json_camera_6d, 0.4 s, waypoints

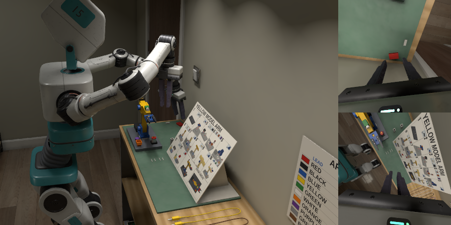R -16 -38 1477, -3 92 40, 95 15 -28, 17. L 61 15 2035, 18 84 52, -57 -34 75, 58. Base. Camera 1706, 3 -91 -40
{"right": {"position": [-0.016, -0.038, 1.477], "rotation": [0.321, -0.371, 0.871, 0.947, 0.154, -0.283], "gripper": 0.017}, "left": {"position": [0.061, 0.015, 2.035], "rotation": [-0.802, 0.429, -0.416, -0.570, -0.343, 0.746], "gripper": 0.058}, "base": [0.000, 0.000, 0.000]}

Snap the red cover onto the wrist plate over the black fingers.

{"right": {"position": [-0.016, -0.038, 1.477], "rotation": [0.321, -0.371, 0.871, 0.947, 0.154, -0.283], "gripper": 0.017}, "left": {"position": [0.067, 0.028, 2.043], "rotation": [-0.799, 0.439, -0.411, -0.573, -0.345, 0.743], "gripper": 0.058}, "base": [0.000, 0.000, 0.000]}
